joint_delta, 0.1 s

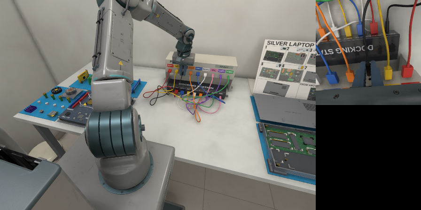R joints -24 49 -48 92 50 50 -41, 654 -66 113, 18 0 -98, 1 100 0, 9. Torso joints 594. Base. Camera -144 -176 550, 73 24 -64, 29 -96 -3

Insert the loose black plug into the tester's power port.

R507503511501508488485491
